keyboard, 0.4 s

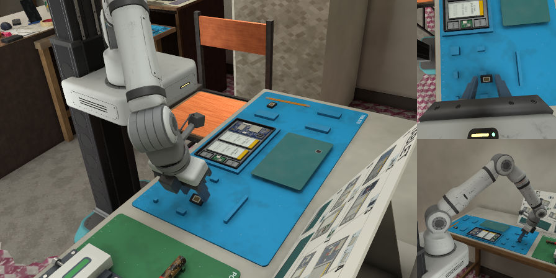R -60 535 650, 24 91 35, 83 0 -56, 39. Base. Camera 568, -3 53 85, 100 6 0

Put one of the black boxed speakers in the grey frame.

> f10
